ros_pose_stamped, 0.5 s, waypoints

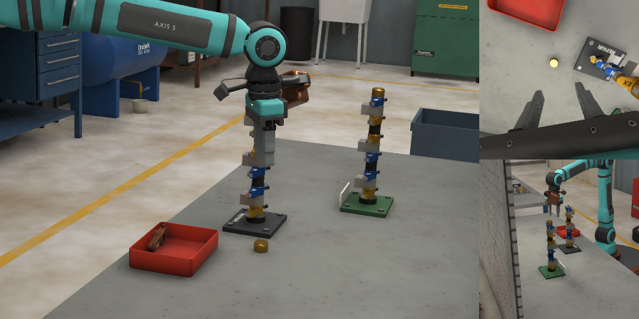R 492 423 200, 4 6 -100, -77 64 0, 52. Camera 1331 -882 615, -55 79 -26, 81 58 5
pose: {position: {x: 0.4922, y: 0.4235, z: 0.2003}, orientation: {x: -0.426, y: 0.904, z: 0.017, w: 0.031}}
gripper: {position: 0.0516}

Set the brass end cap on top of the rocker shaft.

pose: {position: {x: 0.5028, y: 0.4160, z: 0.0133}, orientation: {x: -0.448, y: 0.894, z: 0.001, w: 0.000}}
